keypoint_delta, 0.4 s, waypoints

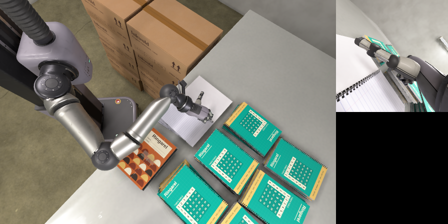R 169 663 212, 37 92 -13, 84 -39 -39, 25, tips 99 7 51, 17 57 105, 4 34 54, -8 31 49. Camera 1575, 2 94 34, 100 -3 0

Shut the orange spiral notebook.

R497507494506497489498499495t500500500i500501500m500500500r500500500
